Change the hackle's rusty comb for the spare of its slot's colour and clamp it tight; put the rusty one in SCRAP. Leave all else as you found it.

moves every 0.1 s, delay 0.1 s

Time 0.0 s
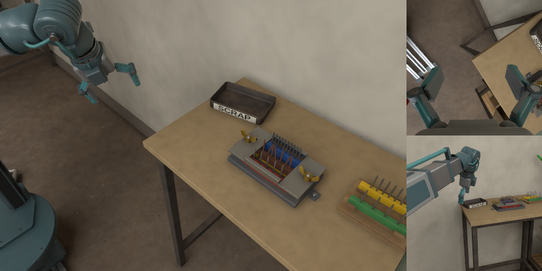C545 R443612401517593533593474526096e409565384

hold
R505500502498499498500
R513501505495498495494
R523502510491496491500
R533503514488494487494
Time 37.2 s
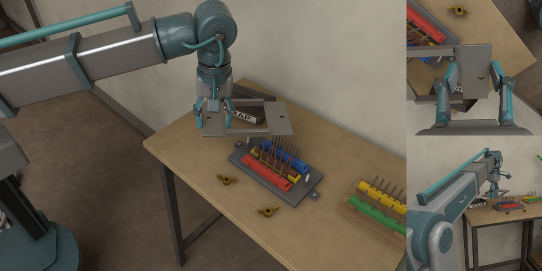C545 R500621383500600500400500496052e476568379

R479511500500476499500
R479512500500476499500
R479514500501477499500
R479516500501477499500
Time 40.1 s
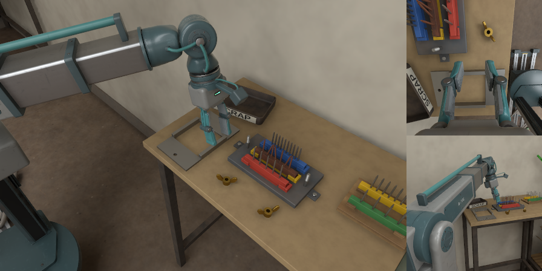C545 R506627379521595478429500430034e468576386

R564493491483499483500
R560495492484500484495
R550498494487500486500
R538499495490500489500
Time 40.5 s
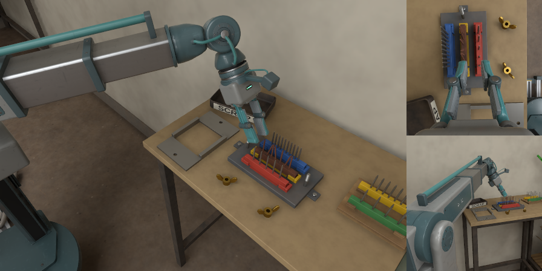C545 R529624376539583460429500430023e482580393

R523500497
hold
hold
hold
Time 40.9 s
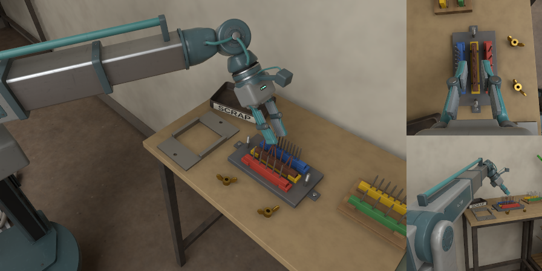C545 R535624375544578456429500430023e485582395

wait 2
R503508497499500500500
R506516494
R507528493
R505536495
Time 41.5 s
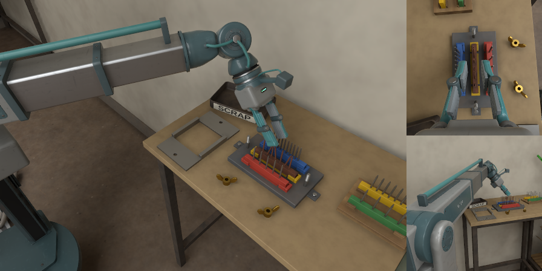C545 R535626374544578455429500430023e486584394

R503537497
R501533499
R500525500
R500519500
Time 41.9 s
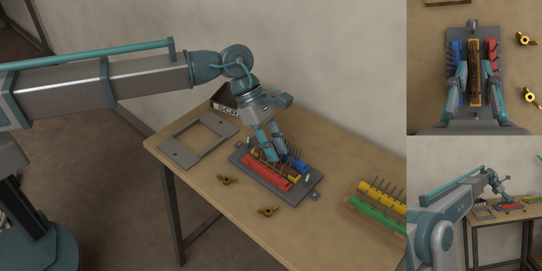C545 R537639373544578455429500430023e487596393

R500512500
hold
hold
hold
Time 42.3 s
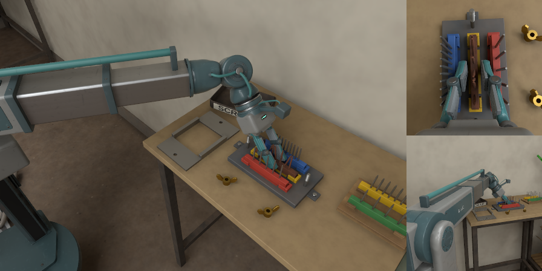C545 R537643373544578455429500430023e487598393

R500500500500500500477
hold
hold
hold
hold
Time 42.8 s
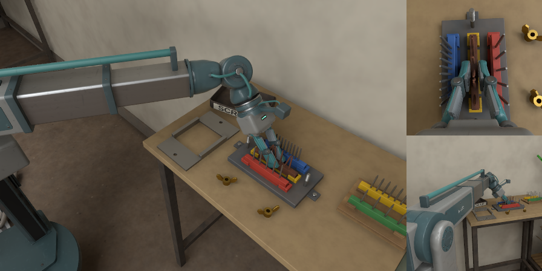C545 R537643373544578455429500430012e487598393

hold
hold
hold
hold
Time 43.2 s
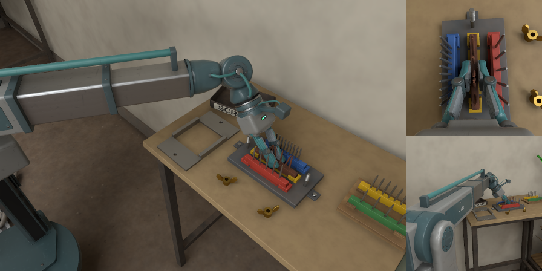C545 R537643373544578455429500430011e487598393

hold
R500488500
R499474501
R498458507
R496450515
R493456531500499500500
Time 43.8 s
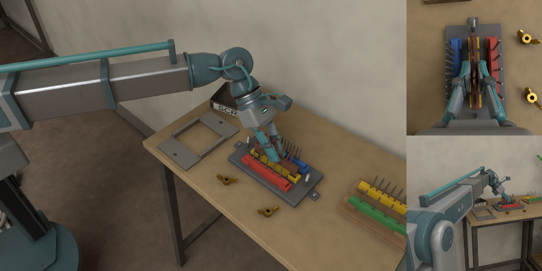C545 R536634374544578455429500430011e487589395

R489467546
R486483558
R485494563500499500500
R485504565500499500500
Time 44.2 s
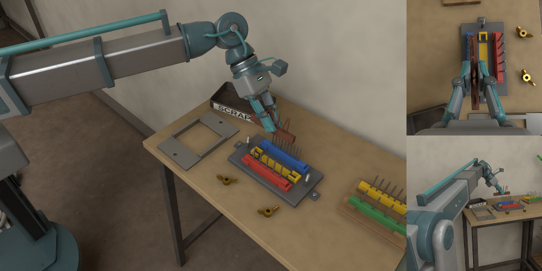C545 R534624387544578456430500429011e484582405

R485509565
R485513565500498500500
R485515564
R485516562
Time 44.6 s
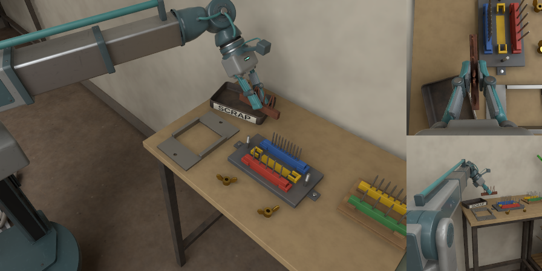C545 R529626408545578456430500428011e480584424

R486517558
R488515548501499500500
R491512536
R495507521
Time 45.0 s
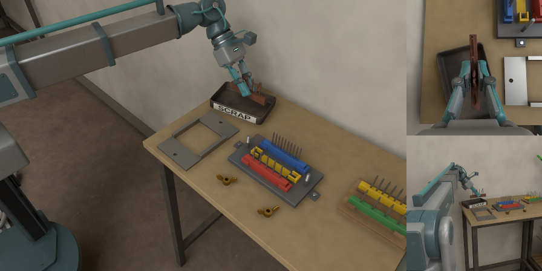C545 R524631428546578456431500427011e476589441

hold
R499501503
hold
hold
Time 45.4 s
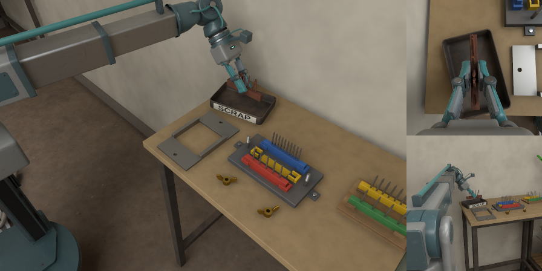C545 R523633434546578457432500427011e475590445

hold
R500510500
R500519500
R500527500499500500500
R500527500
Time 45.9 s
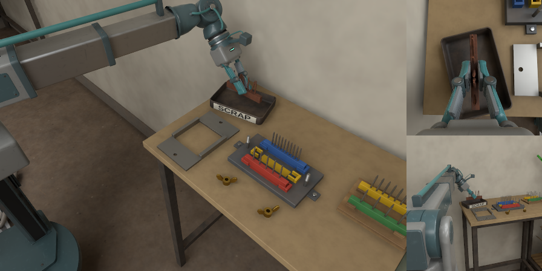C545 R523636434546578457432500427011e475592445

R500523500
R500518500
hold
R500505500500500500519
